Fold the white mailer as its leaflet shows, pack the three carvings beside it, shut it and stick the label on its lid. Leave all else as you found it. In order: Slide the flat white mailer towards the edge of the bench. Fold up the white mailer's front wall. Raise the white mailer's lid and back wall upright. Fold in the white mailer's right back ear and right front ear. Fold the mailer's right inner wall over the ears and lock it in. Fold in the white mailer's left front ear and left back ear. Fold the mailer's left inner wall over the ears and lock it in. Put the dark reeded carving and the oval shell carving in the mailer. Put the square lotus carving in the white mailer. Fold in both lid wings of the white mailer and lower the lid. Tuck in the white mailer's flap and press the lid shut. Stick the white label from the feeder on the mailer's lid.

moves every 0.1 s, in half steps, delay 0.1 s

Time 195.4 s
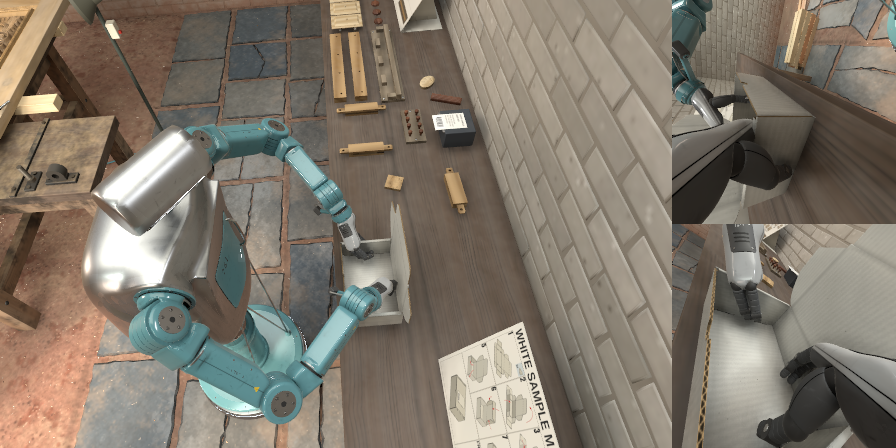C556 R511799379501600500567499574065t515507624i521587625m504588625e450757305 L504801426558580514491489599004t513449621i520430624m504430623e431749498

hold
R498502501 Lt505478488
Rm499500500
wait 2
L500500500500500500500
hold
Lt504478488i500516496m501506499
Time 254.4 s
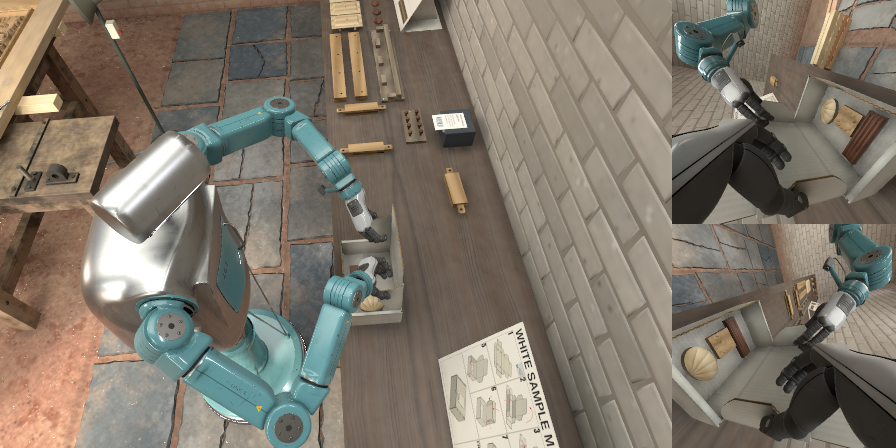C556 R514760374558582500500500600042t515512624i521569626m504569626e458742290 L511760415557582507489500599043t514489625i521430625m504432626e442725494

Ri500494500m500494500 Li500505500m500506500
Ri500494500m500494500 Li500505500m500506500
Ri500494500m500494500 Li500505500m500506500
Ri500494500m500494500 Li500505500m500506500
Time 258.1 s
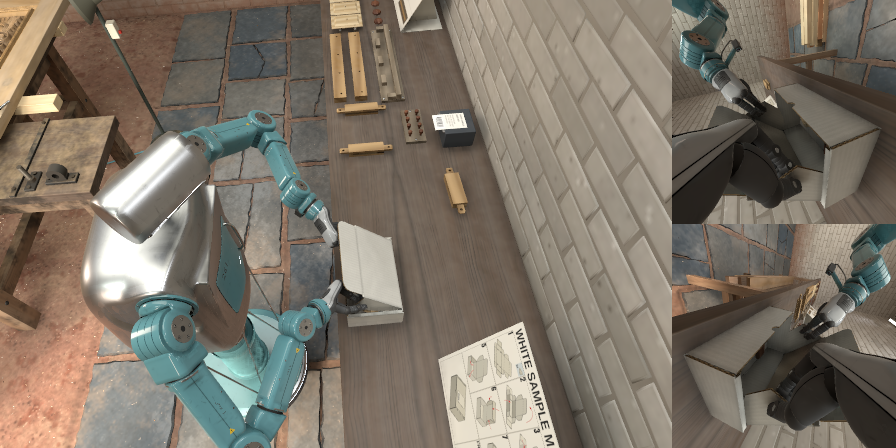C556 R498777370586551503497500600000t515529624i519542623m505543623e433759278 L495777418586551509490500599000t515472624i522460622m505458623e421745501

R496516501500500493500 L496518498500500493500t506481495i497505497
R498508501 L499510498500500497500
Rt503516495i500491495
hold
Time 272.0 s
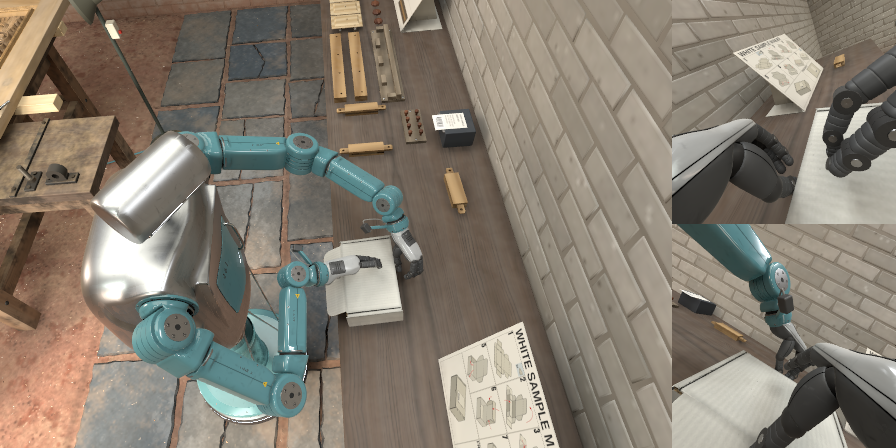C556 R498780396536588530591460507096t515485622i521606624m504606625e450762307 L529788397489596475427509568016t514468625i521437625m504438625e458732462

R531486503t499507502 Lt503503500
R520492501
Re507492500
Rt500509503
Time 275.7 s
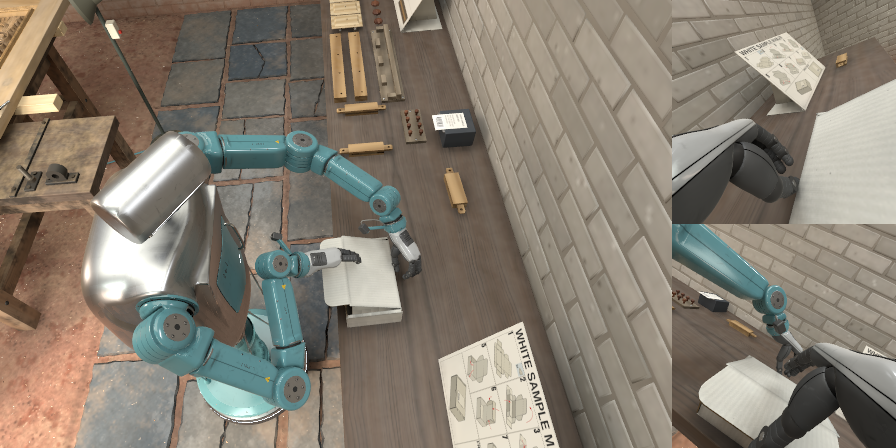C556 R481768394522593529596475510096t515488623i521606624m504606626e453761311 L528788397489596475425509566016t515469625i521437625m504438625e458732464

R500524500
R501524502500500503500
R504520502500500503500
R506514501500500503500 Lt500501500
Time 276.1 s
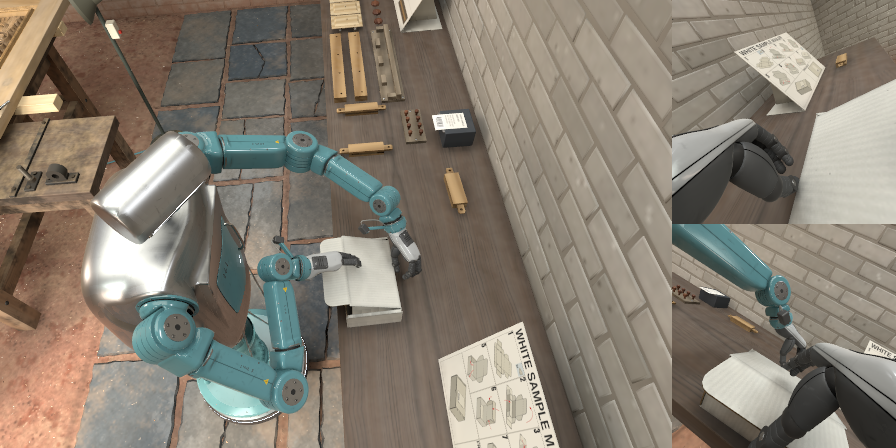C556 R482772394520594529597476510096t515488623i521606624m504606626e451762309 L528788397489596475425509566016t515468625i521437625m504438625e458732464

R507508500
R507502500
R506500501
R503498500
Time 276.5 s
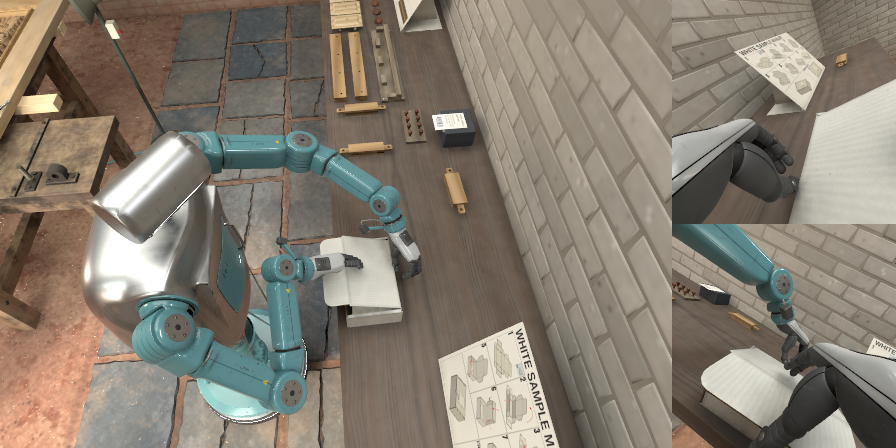C556 R483775394519594529597478510096t515488623i521606624m504606626e451762309 L528788397489596475425509566016t515469625i521437625m504438625e458732464

hold
hold
R506498501
R508498501502500499500
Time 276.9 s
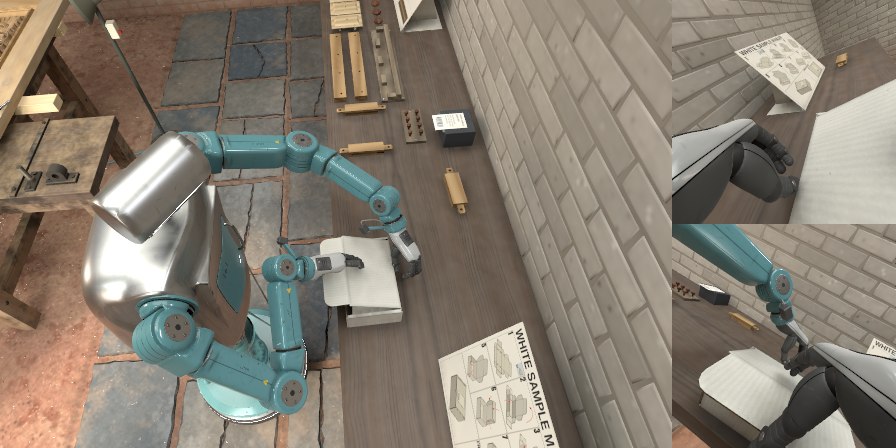C556 R483774394519594529597478510096t515488623i521606624m504606626e451762309 L528788397489596475425509566016t515469625i521437625m504438625e458732464

R510498500
R510500500502502499500
R508500501
R508500501500500497500
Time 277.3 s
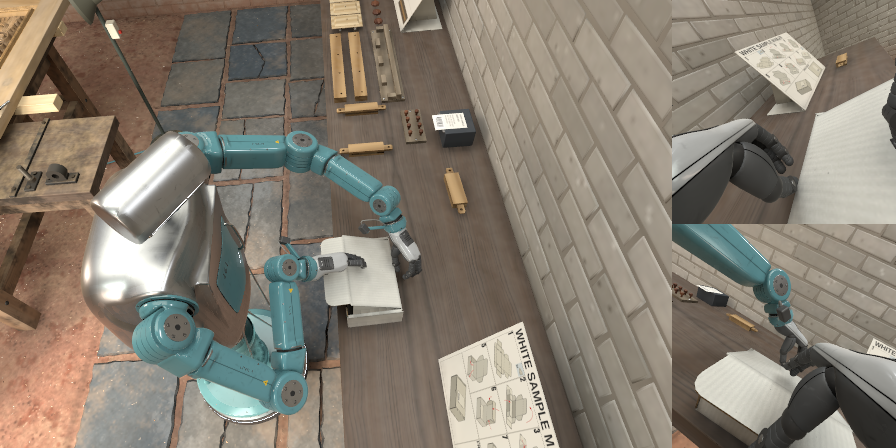C556 R485774394520593530597477509096t515485622i521606624m504606626e451762309 L528788397489596475425509566015t514468624i521437625m504438625e458731464

R511500502501500494500t500504501 Lt502501500
R516502501500500493500t500505502
R523502501500500490500t499506502 Lt503502500
R527502500501500487500t499507502
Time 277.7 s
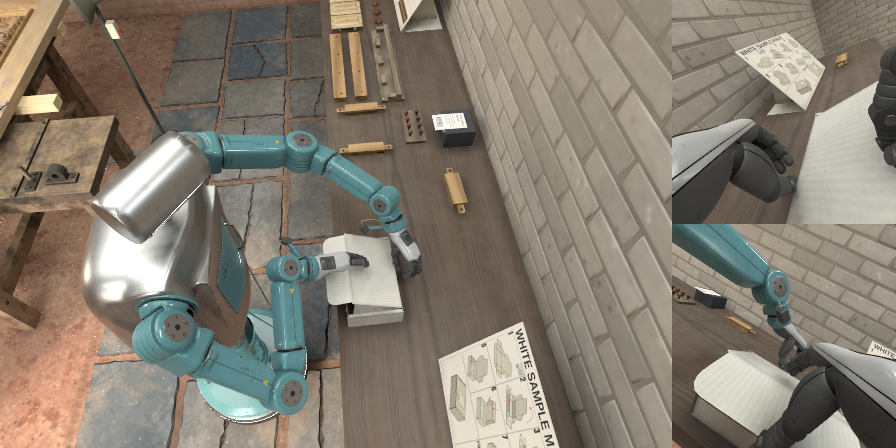C556 R487774395523593530596473509096t516483621i521606624m504606626e451762309 L528788397489596475425509566014t513466624i521437625m504438625e458732464

R530504501502500489500t499509503e504494492 Lt504505501
R531508503500500490500t499510503e504492492
R534510503500502490500e502494496 Lt504506502
R534510503501502492500t500510502e500498497 Lt504507502
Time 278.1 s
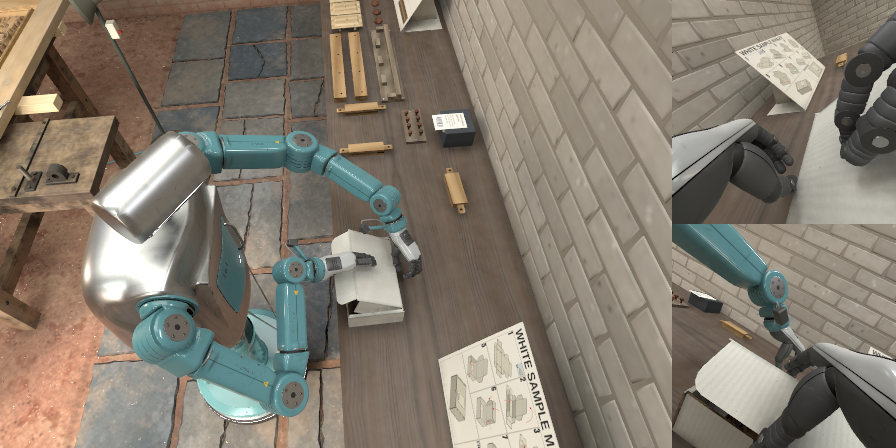C556 R493775395529591530594467509096t515486622i521606624m504606626e452761307 L528788397489596475425509566013t514466623i521437625m504438625e458731464

R533510501501500494500t500508502 Lt505507502
R533508501501500494500 Lt505506501
R531506503501500494500
R528504502501500494500t500504501
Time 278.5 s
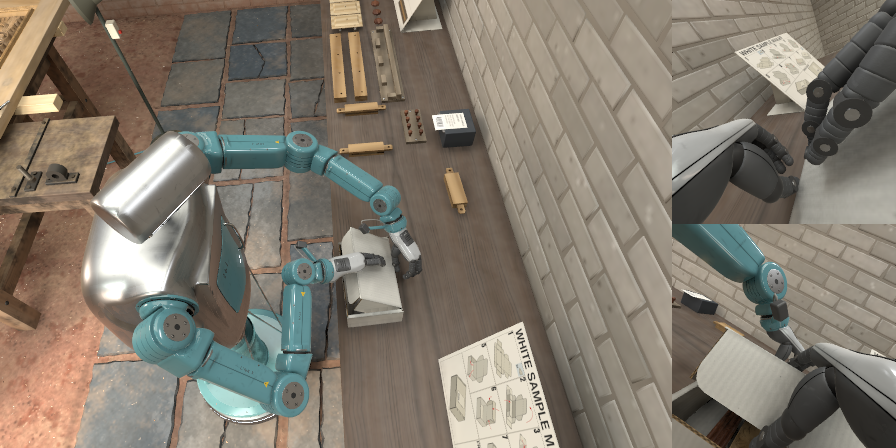C556 R500777396533589531592463509096t515491623i521606624m504606626e452760307 L528788397489596475425509566017t515469624i521437625m504438625e458731464

R518500502
R508500501t500504500
Rt500503500
Rt500501499 Lt503502501
Rt500501500 Lt502502501
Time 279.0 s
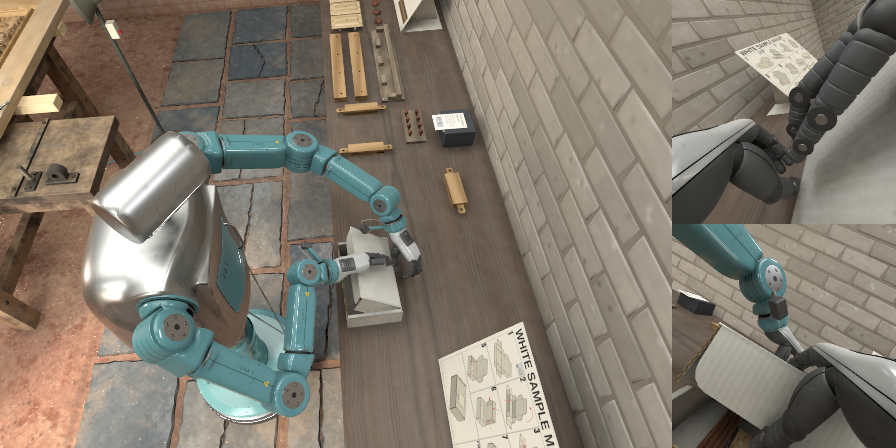C556 R503777396534589531592461509096t515492623i521606624m504606626e453760307 L528788397489596475425509566018t516471625i521437625m504438625e458731464

R497496500501500502500t500506502i500497501m500496499 Lt502501501
R492490499499500506500t500494499i500491501m500490499
R486482498500498510500t500493498i500490501m500489499 Lt501500500
R482478498499498513500i500490500m500487500
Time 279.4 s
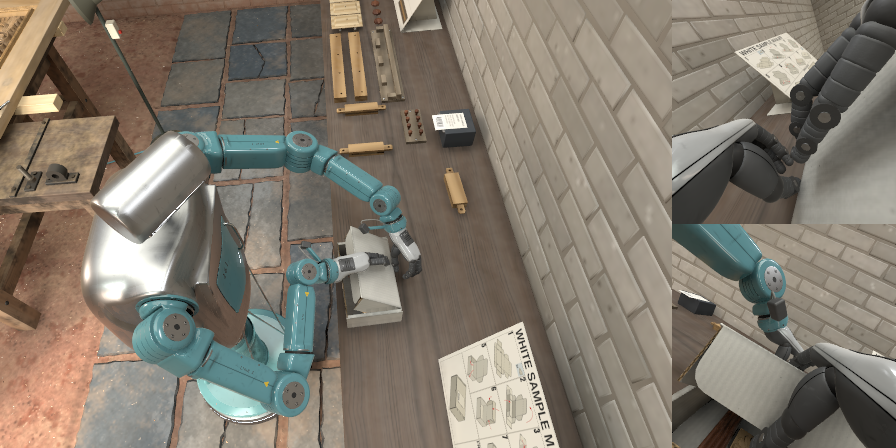C556 R502776396533589531592463509095t515491623i521602625m505602625e453760307 L528788397489596475425509566018t516470625i521437625m504438625e458731464

R475476496498498511500i500489500m500487500
R462466495498500501500t500502501i500500501m500500501e507494500
R452456495501500494500t499508503i500499501m500503501e506496501
R449454494t500515504i500496501m500502500e506496508 Lt500500499
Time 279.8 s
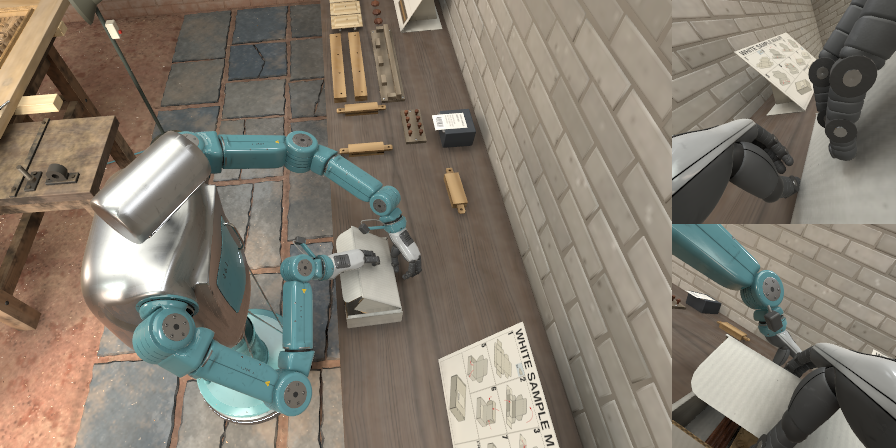C556 R496771395527591531594468510091t516484621i521590626m505588625e454758308 L528788397489596475425509566017t516470625i521437625m504438625e458731464

R456454497t500520504i500488500m500495499
R472452498500500503500t500520504i500486499m500490499
R487452499499500506500t500502500i500505499m500498500 Lt499500500
R503458500499500508500t500502498i500504499m500498500
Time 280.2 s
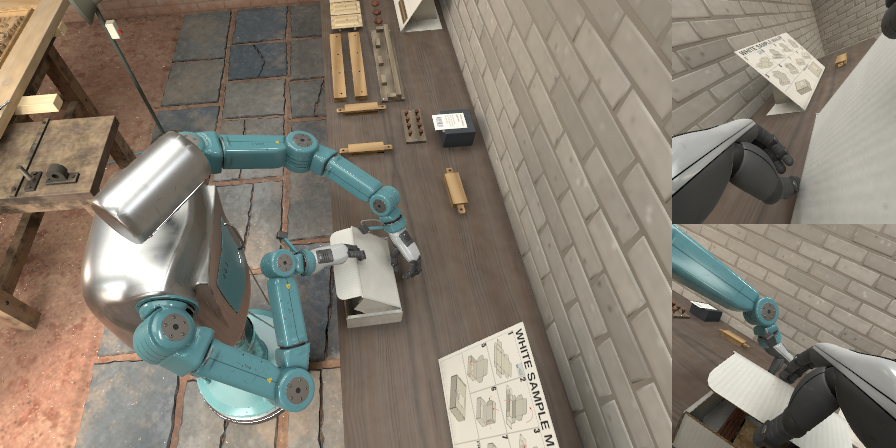C556 R487761394529590531594467510066t516503626i521581626m505587625e456757310 L528788397489596475425509566017t516469624i521437625m504438625e458732464

R513470501497500510500t500502498i500503499
R521488502499500508500t500506499 Lt499499500
R521502502499500508500i500494500m500497500
Rt500501500i500500501m500499500
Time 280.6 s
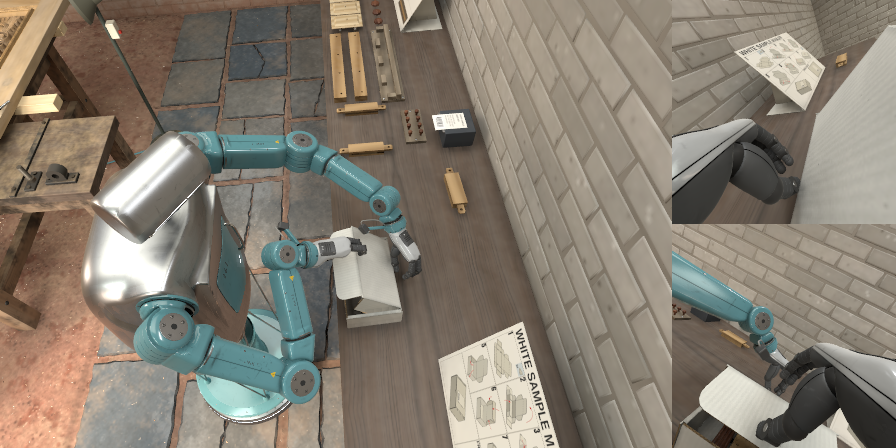C556 R489754394523592530596473510063t516507624i521584625m505585625e460754314 L528788397489596475425509566017t515469624i521437625m504438625e458731464

Rt500501500i500501500
hold
hold
R497506500502500489500 L498500501500498500500
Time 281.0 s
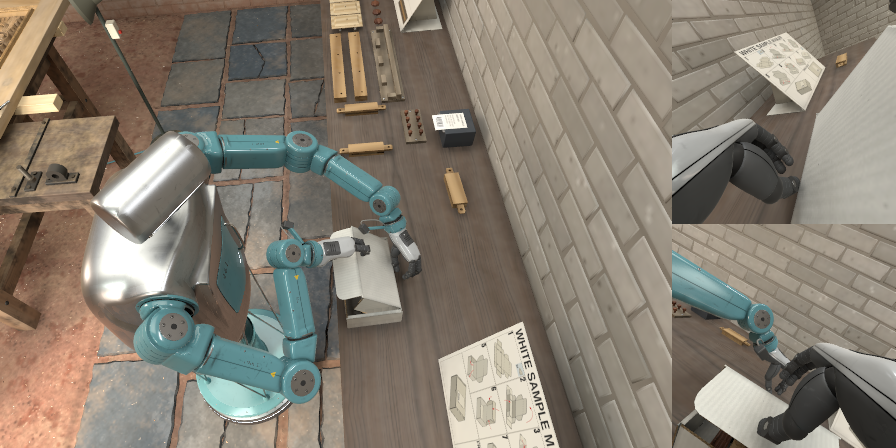C556 R490755394521593530596475510060t516509624i521584625m505584625e460754314 L528788397489596475425509566016t515469624i521437625m504438625e458732464

R494512499503498476500 L497500502500496500500
R496520498503498473500e485512472
R503528500502500479500e483512473
R510534500503500483500e482514478
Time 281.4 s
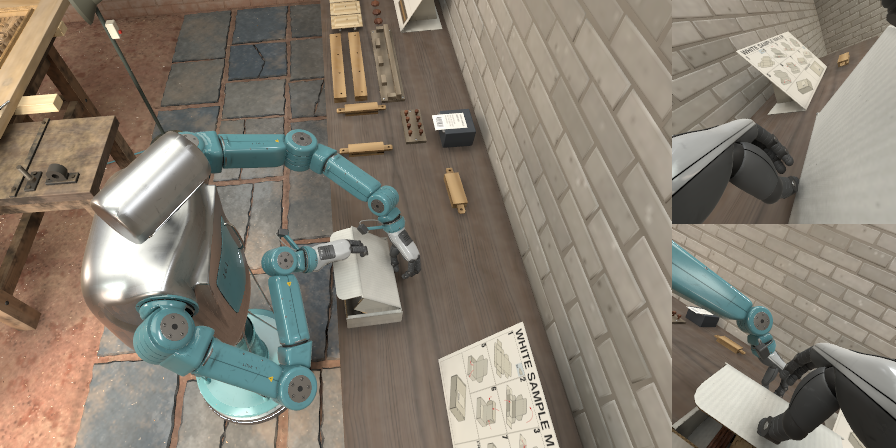C556 R490758394534588532591461511060t516509624i521584625m505584625e458756310 L528788397490596475424509565016t515468624i521437625m504438625e457731466

R514538502501500484500e481516479
R514540502502500486500t499501500
R513540501502500489500
R510540500500500490500t499502500 L499500498
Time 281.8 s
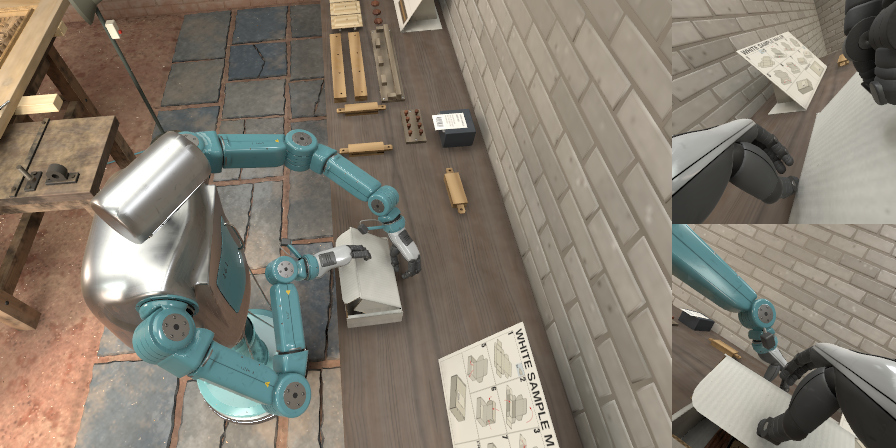C556 R493765395543584533587451510061t516508624i521584625m505584625e454759306 L528788397490596475424509565016t514468624i521437625m504438625e457731466

R510540500500500490500 Lt501501501
R510538500t499503500
R510536500
R510530500501500502500e498500497 Lt502502501
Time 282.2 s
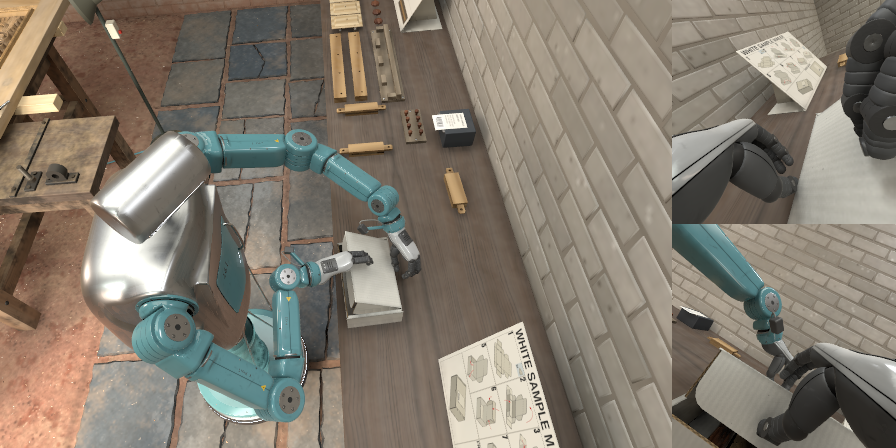C556 R495773395547581533584447510061t516508624i521584625m505584625e450762304 L528788397490596475424509565015t514468624i521437625m504438625e457731466

R508526501499500506500t498504500 Lt503502500
R507522500499500508500
R507520500500500510500 Lt503503500
R509516499499502516500t499505500
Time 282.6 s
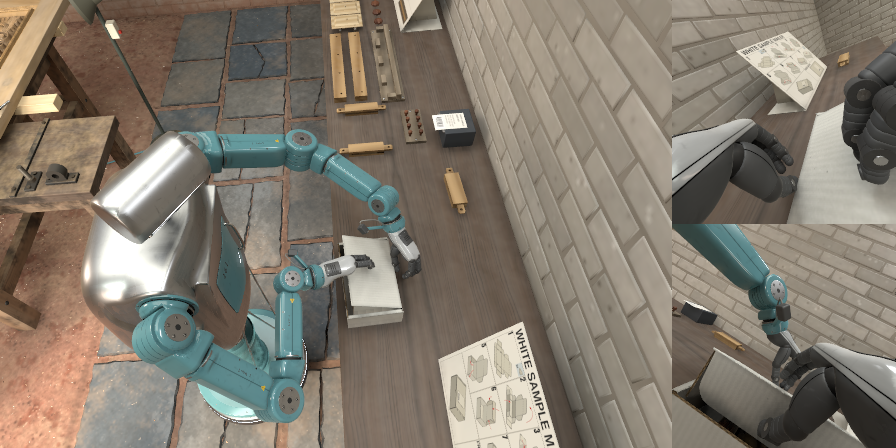C556 R496778395543584533587451511062t515508624i521584625m505584625e449762304 L528788397490596475424509565014t514467624i521437625m504438625e457731466

R510512500498502521500 Lt503504501
R507508500497500524500t499506500 Lt504504501
R504506499496500522500 Lt504505501
R502504499498500514500
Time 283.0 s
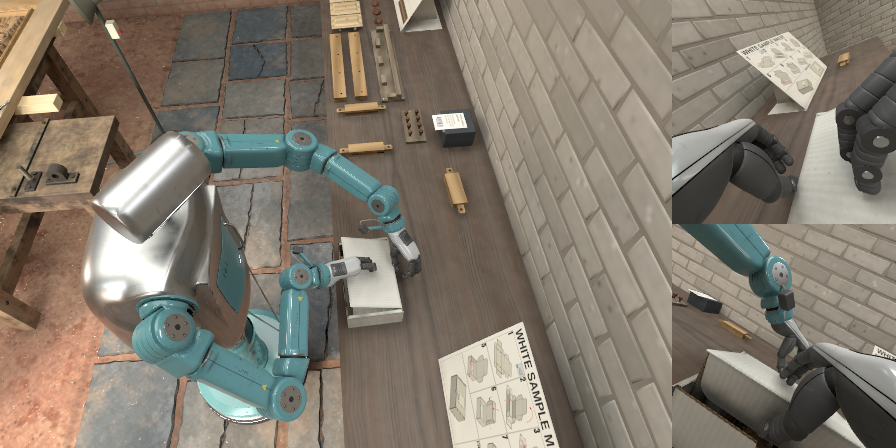C556 R496781395530590532593465511061t515508624i521584625m505585625e451761305 L528788397490596475424509565015t514467624i521437625m504438625e457731465

hold
Rt499507500m499498501 Lt504505501
hold
Rt499504500i500504500m498501501 L499502498t504509501i500497500m500496500
R496502498499500506500t499497501i500509500m498507501 L504500499t504512501i500495500m500495500
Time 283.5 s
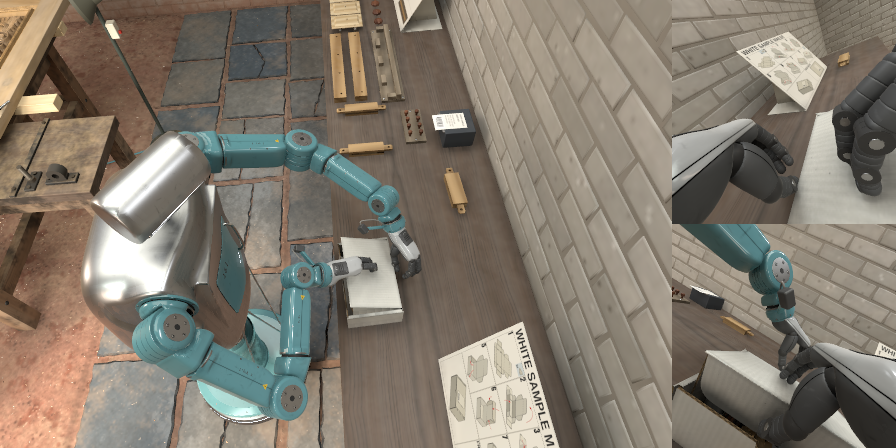C556 R496781395528591531594468511063t515508624i521584625m505586625e452760305 L528788397490596475424509565015t515468624i521437625m504438625e457731465

R490502497499500508500t499494501i500510500m499510501 L510500500t504513501
R489500498499500508500t499493500m499510500 L517498503
R492500499500500510500t499496500m500504500 L519492506t502507501
R494500502499500513500t500497499m501500499 L518476519t499501500
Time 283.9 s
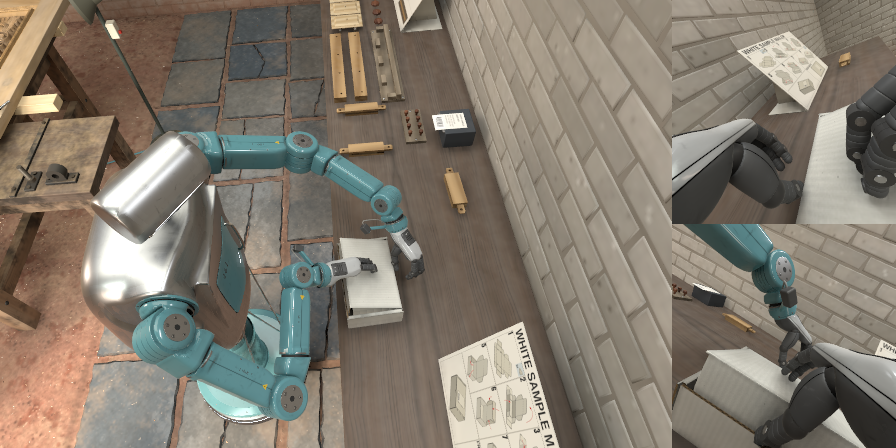C556 R494782394524592530595471511079t514501625i521594625m503596626e452760305 L530788397489596475424509565030t518478625i521433625m504433625e458731463

R493502500498500518500t501498500m501498500e512488506 L511464534500498497500t497495500
R493504500497500524500m501497500 L491460553501490494500t497493499
R493506500495500528500t501500500m501494500 L466460566503480493500
R493506500495500528500m500493500 L444464576501474492500
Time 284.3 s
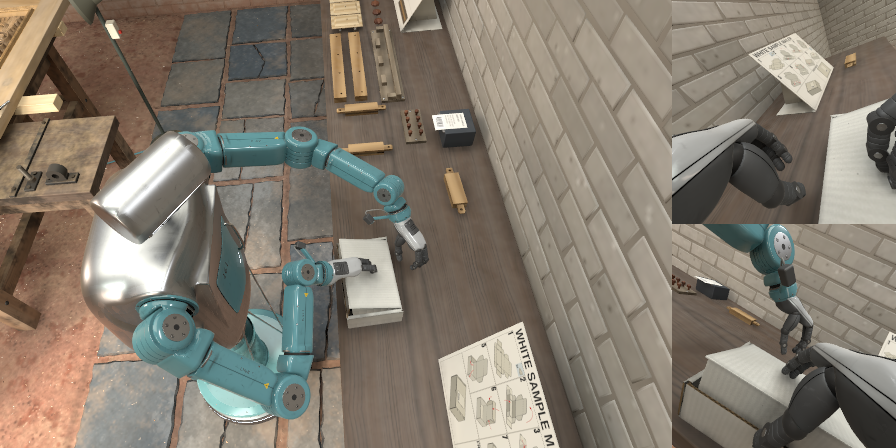C556 R493782394513595530598483511085t515498625i521595625m504600625e453759306 L532782403492597475422510562029t516477625i521433625m504433625e457728469

R494506502498500526500m500493500 L432466577500470490500t499499500
R497508500498500521500m500494501 L426468576500470490500
R498510501498500518500 L428466575502470489500e424476590
R500510500499500513500m499495501 L429466577502470489500
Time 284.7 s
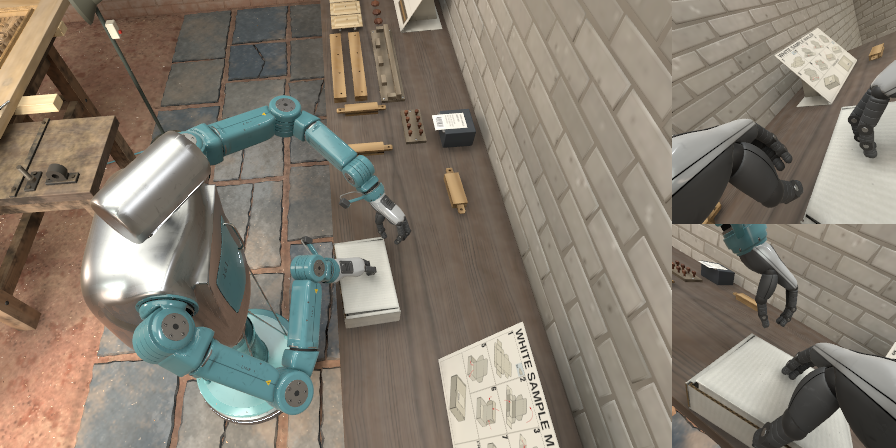C556 R491782394496596528599500511082t515498624i521595625m505596625e455757309 L519774420505597476412516545026t515474624i521433625m504433625e444721493

R500510500499500508500m499495501 L429468577501470492500
R500510500 L433470572501470492500
R499510498 L443474562501474492500
L466484536501486494500
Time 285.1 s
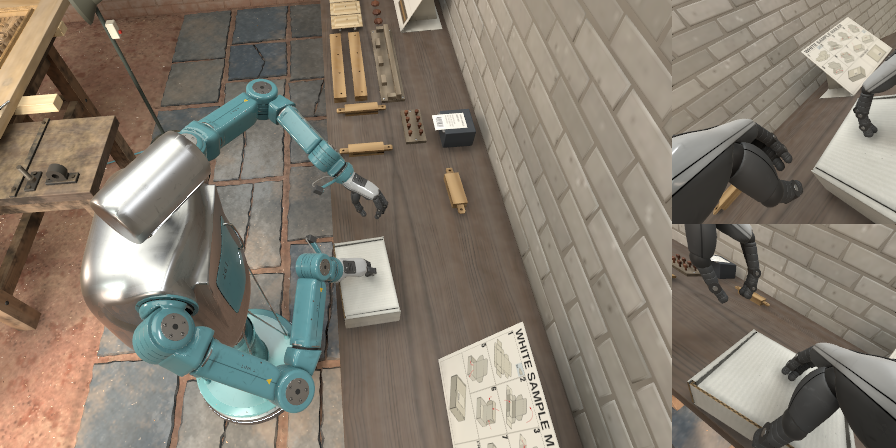C556 R491783394491596527599506511081t515498624i521595625m505594625e456757309 L505767436518596480406523525026t515474624i521433625m504433625e427719508

hold
L502502499501500502500
R499510498m498498500 L502502499
Rm498498501
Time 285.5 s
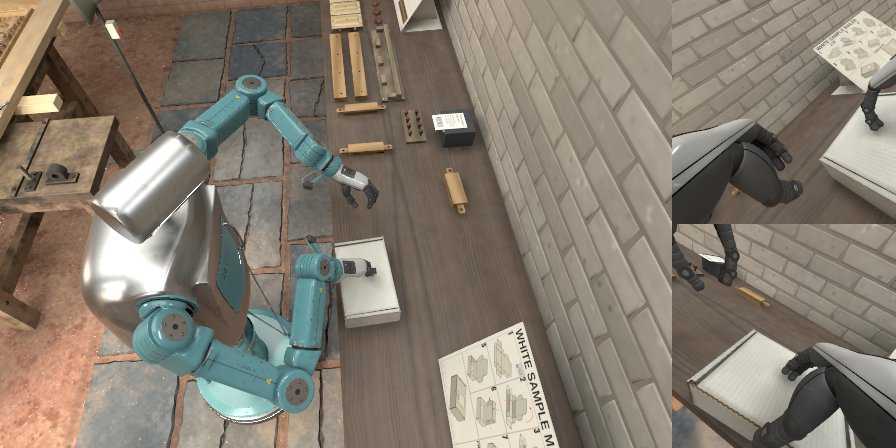C556 R491783394492596527599505511081t515498624i521595625m505594625e456757309 L501765441521596481405525519026t515474624i521433625m504433625e421719511

Rt500502500i500496500m499495500
R499500498t500508500i500490500m499491500
R500488497t500512500i500487500m500488500
R507476493497500502500t500511500i500487500m500488500
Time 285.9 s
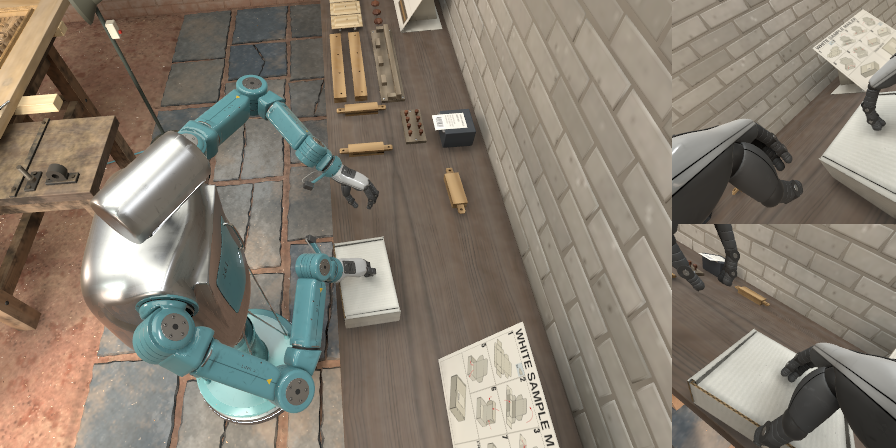C556 R491783394491596527599506511070t515503625i521588625m504589625e456757309 L501765441521596482405524519026t515474624i521433625m504433625e421719511

R519468482494498502500t500511500i500487500m500488500
R540470460486496505500t500510500i500488500m500488500
R564472438480496507500t500510500i500489500m500488500
R575474425476494507500t500510500i500496500m500496500e533444477
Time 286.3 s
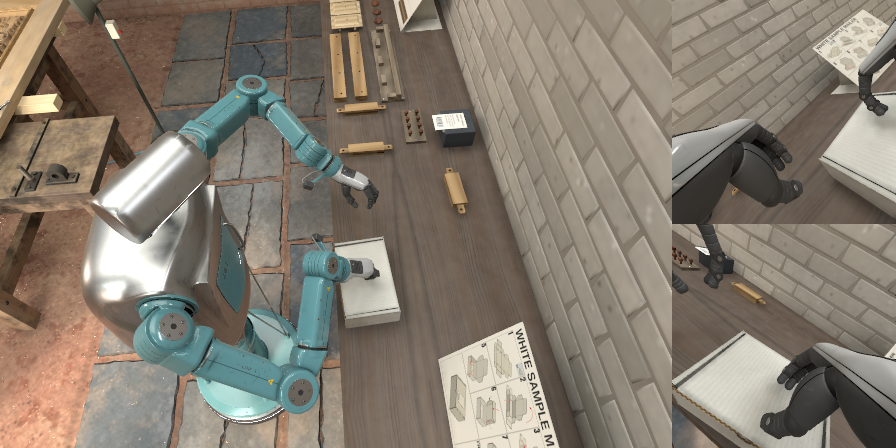C556 R497777388488597520599510513042t515516625i521572625m504574625e459753308 L501765441521596482405524519026t515474624i521433625m504433625e421719511

R575474425474494508500t500509500i500497500m500496500
R571476431476494507500t500502499i500497500
R561480440479496505500t500501500i500498500m500498500
R537488462487498502500t500503499
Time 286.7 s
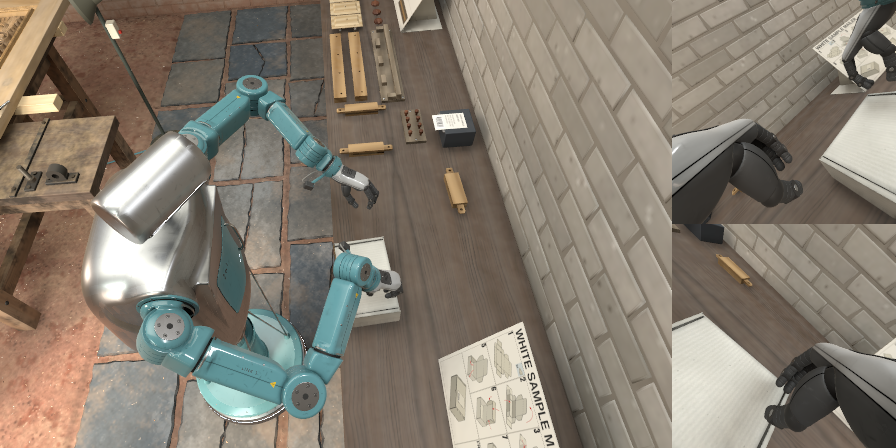C556 R512772372482598502597518514028t515524624i521567625m504568625e465742304 L501765441521596482405524519026t515474624i521433625m504433625e421719511

Rt501511498i500496499m500498499
Rt500501500i500499500m500500501
Rt500505499i500496499m500498499
Rt499496501i500503500m500500501
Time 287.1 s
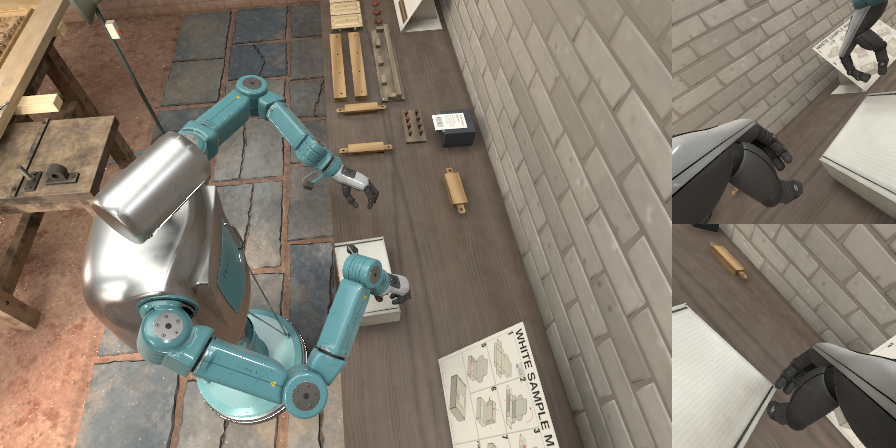C556 R515771369481598498597519514022t516529623i521565625m504568625e466739304 L501765441521596482405524519026t515474624i521433625m504433625e421719511

Ri500503501
Ri500503501 B501503500
B505510499
B510520498
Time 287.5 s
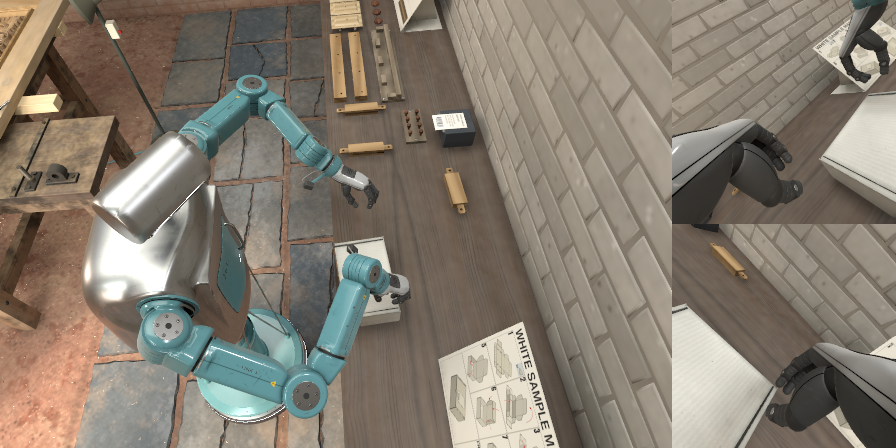C556 R515771369481598498597519514025t515527624i521567626m504567626e466739304 L501765442521596482405524519026t515474624i521433625m504433625e421719512

R503500505 B514531497
R503500505498500501500 B518541496
B522548495
B525553494
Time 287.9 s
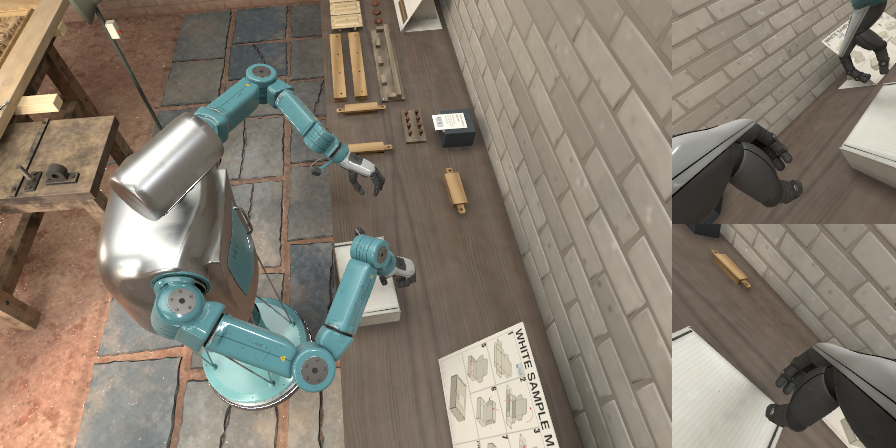C556 R520771383481598498597519513026t515527624i521567626m504567626e470739317 L507765456521596482405524520026t515474624i521433625m504433625e427719524

B527556494
B528558494
B527558494
B526556495
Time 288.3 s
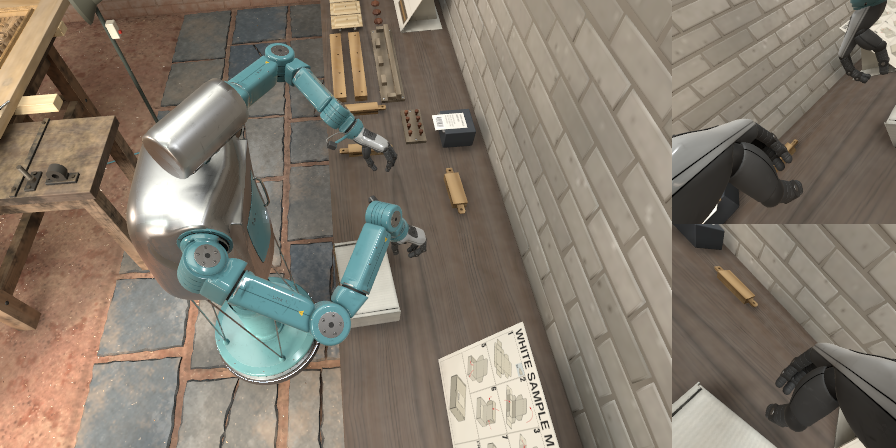C556 R530771407481598498598519511026t515527624i521567626m504567626e479739341 L518765479520596481406524522026t515474624i521433625m504433625e439719549

R499500498 B524552495
B521545495
B517537496
B513528497
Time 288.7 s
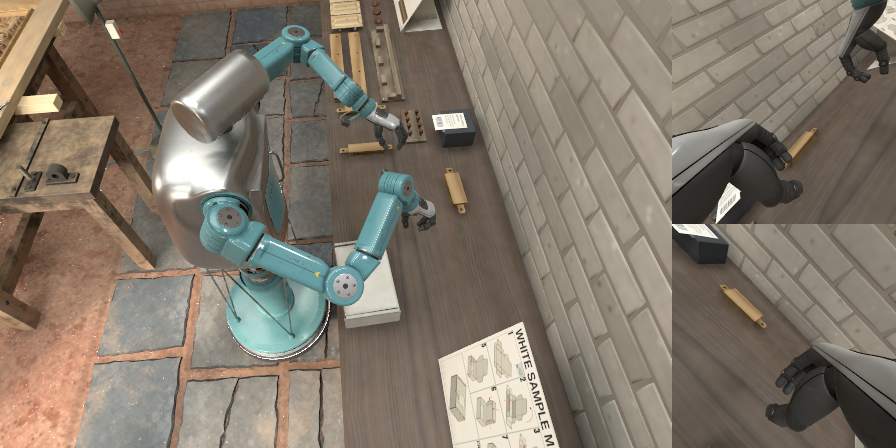C556 R538771428481598498598519510026t515527624i521567626m504567626e486739363 L528765500520596481406524523026t515474624i521433625m504433625e450719572

B508518498
B503507499
hold
hold
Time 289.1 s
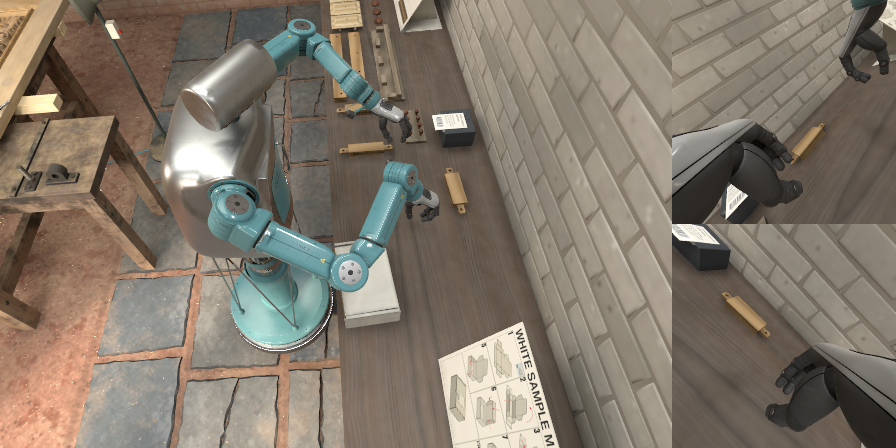C556 R541771434481598498598519509026t515527624i521567626m504567626e489739371 L531765506520596480406524524026t515474624i521433625m504433625e454719580

hold
hold
hold
hold
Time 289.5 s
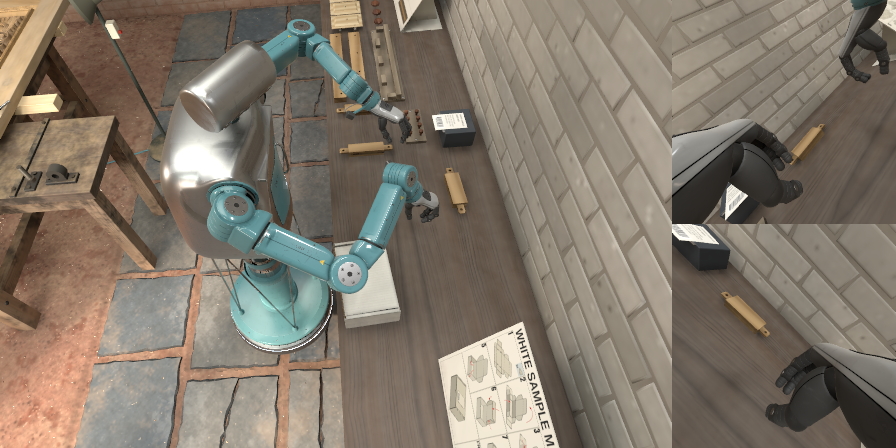C556 R541771433481598498598519509026t515527624i521567626m504567626e489739371 L530765506520596481406524524026t515474624i521433625m504433625e454719580

hold
L505500504499498498500
L518496515497494492500
L536492531497488485500
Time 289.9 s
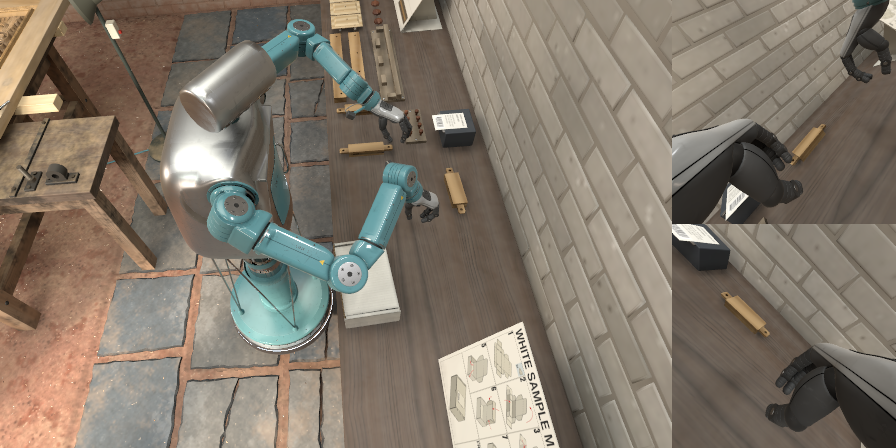C556 R541771433481598498598519509026t515527624i521567626m504567626e489739371 L531765506521596480406526523026t515474624i521433625m504433625e454719580

L553488551494480477500e483522504
L562486571494476470500e476530504
L563484590496472466500e470532506
L560484602499472464500e469530507
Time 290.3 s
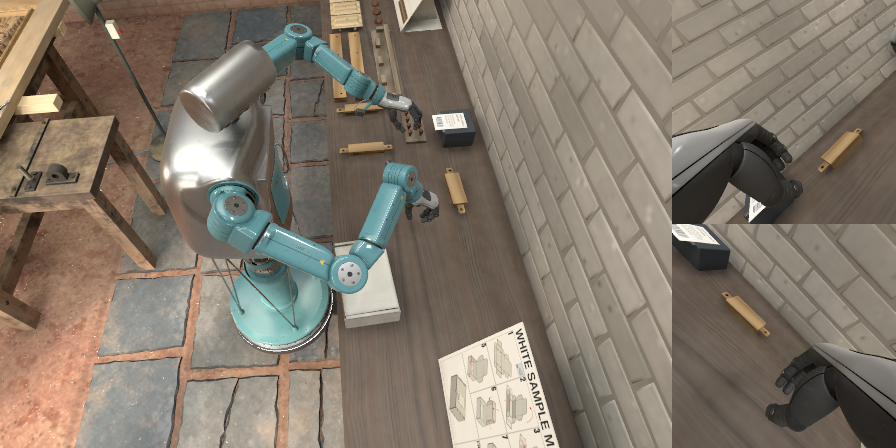C556 R541771433481598498598519509026t515527624i521567626m504567626e489739371 L543762518540590481410542508026t515474624i521433625m504433625e451723581

L549488612504476463500e466528507
L536490614509478467500e464524508
L523492609512482472500e466520507
L512498597513486476500
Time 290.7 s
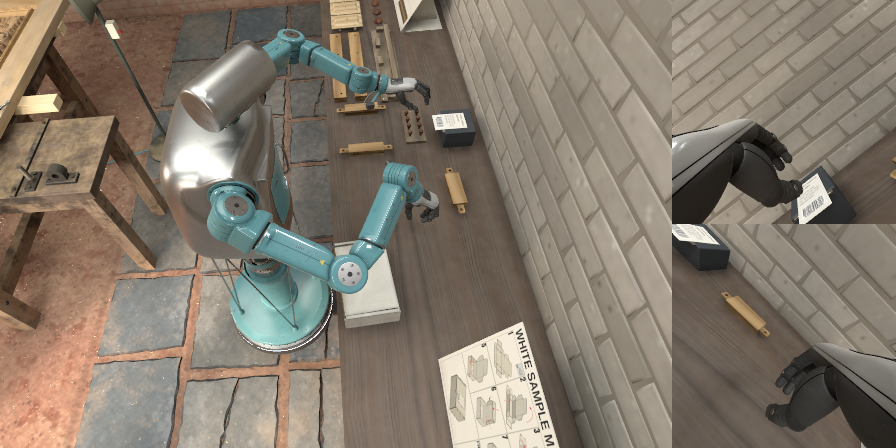C556 R541771433481598498598519509026t515527624i521567626m504567626e489739371 L554759542563577493422563495026t515474624i521432625m504433625e444728583

L505500577512490482500
L500502556511494488500
L500500534508496494500
hold
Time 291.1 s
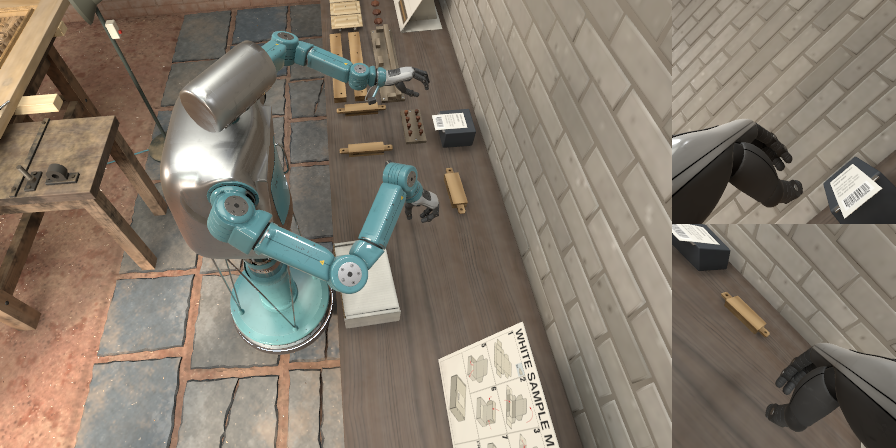C556 R541771433481598498598519509026t515527624i521567626m504567626e489739371 L555759557572570503430572496026t515474624i521432625m504433625e438731584

L500500503
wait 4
L500500497
hold
hold
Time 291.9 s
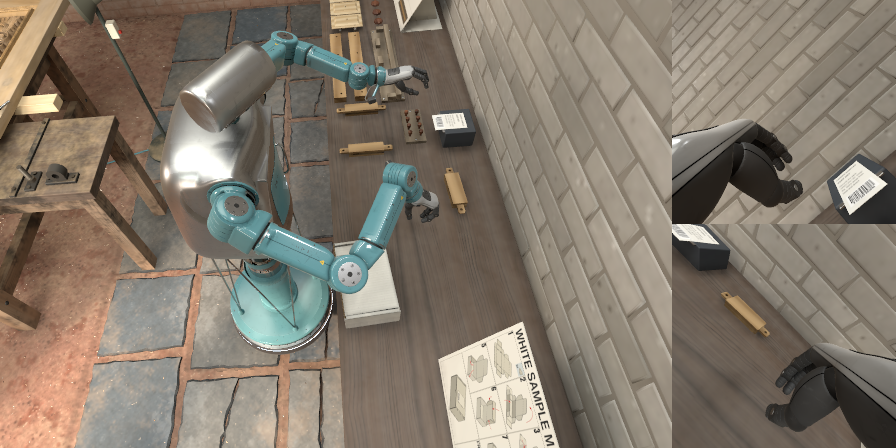C556 R541771433481598498598519509026t515527624i521567626m504567626e489739371 L555759558572570504430572496026t515474624i521432625m504433625e438731584

hold
L497530482500500493500t500501500i500499500m500499500
L492562464501500484500
L487584450501500480500
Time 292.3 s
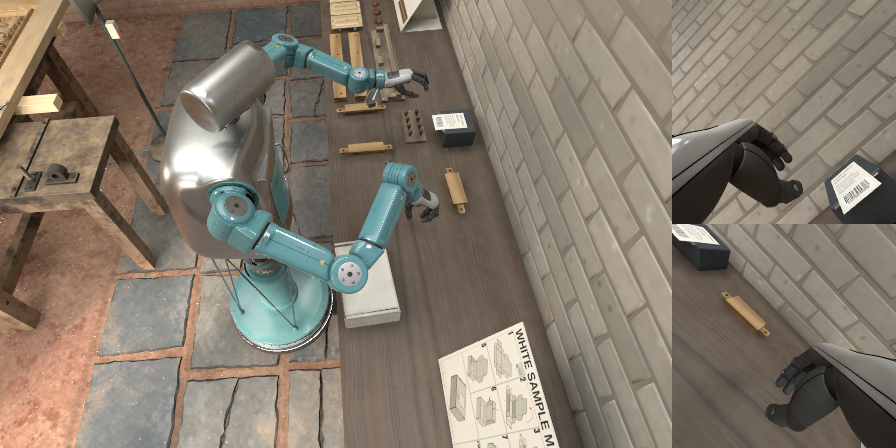C556 R541771433481598498598519509026t515527624i521567626m504567626e489739371 L555763556574567504433574496027t515474624i521432625m504432625e438733583

L489588449501500480500
L500584458501500484500
L517574471501500487500
L533554484
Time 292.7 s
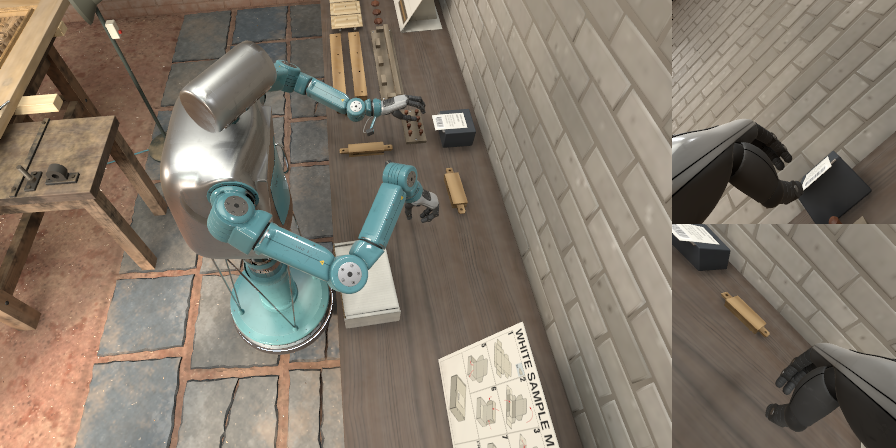C556 R541771433481598498598519509026t515527624i521567626m504567626e489739371 L554780547582557504443582497028t515475624i521432625m504432625e437751574

L545534495
L547516501
L543508502
L536502502
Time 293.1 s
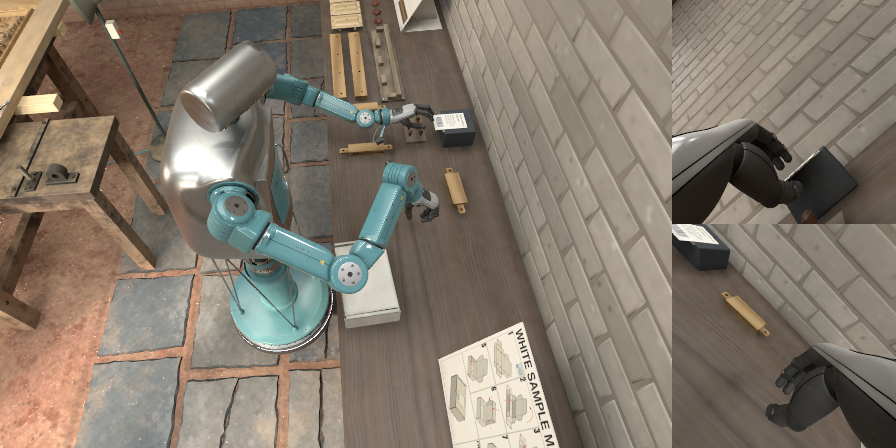C556 R541771433481598498598519509026t515527624i521567626m504567626e489739371 L563787545583556504444583497028t515475624i521432625m504432625e443759565

L531500503
L526500502
L520500501
L511500502
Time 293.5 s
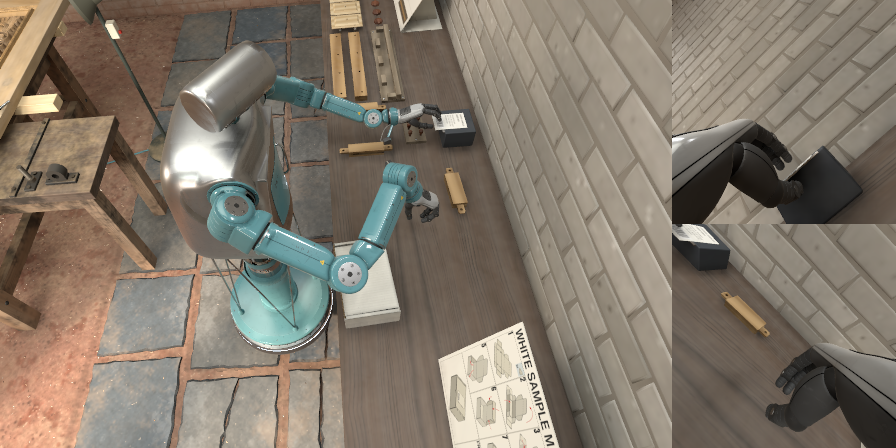C556 R541771433481598498598519509026t515527624i521567626m504567626e489739371 L569787546583556504444583497028t515475624i521432625m504432625e449760561

hold
L500500500
hold
Lt500497500i500501500m500503500
Lt500495500i500504500m500505500
Lt500495500m500505500
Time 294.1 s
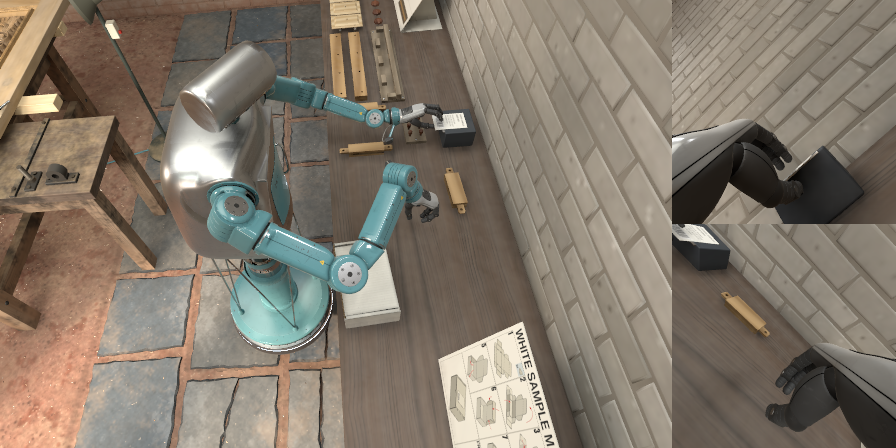C556 R541771433481598498598519509026t515527624i521567626m504567626e489739371 L570787546583556504444583497028t515474624i521432625m504432625e450759560

Lt500495500i500504500m500506500
Lt500496500i500504500m500506500
Lt500496500i500504500m500506500
Lt500496500i500504501m500506500
